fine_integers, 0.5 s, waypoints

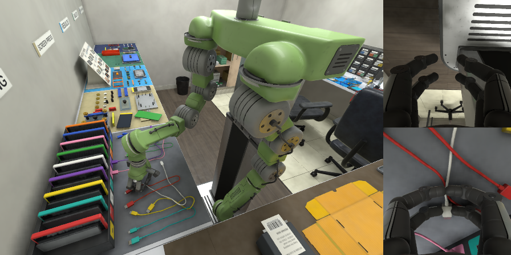R 411 24 820, 6 0 -100, 65 76 4, 0, tips 18 -8 130, 18 5 130, -18 13 130, -18 -15 130. L 18 198 462, -27 0 -96, 0 -100 0, 30, tips 18 23 147, 18 -23 147, -18 -23 147, -18 23 147. Base. Camera 379 489 1495, -29 -72 -63, -94 34 4
41086,2352,82023,10784,28934,303,0,1827,-792,13003,1842,493,13046,-1842,1324,12956,-1842,-1452,12994,1774,19772,46238,31129,39,-4219,3005,1842,2324,14672,1842,-2281,14680,-1842,-2281,14680,-1842,2304,14657,0,0,0

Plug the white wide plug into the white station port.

41114,2327,85416,10788,28933,301,0,1790,828,11736,1842,-2083,10902,-1842,-1178,11133,-1842,1214,11118,1720,19780,46237,31133,40,-4215,3032,1842,2330,14595,1842,-2314,14689,-1842,-2314,14689,-1842,2294,14712,-5,-3,-2
